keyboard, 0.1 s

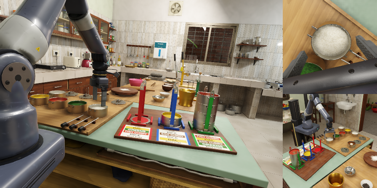R -195 231 809, 0 100 0, 56 0 -83, 110. Base. Camera 316, 2 22 98, 100 -9 0

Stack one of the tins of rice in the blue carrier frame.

> f11 s2
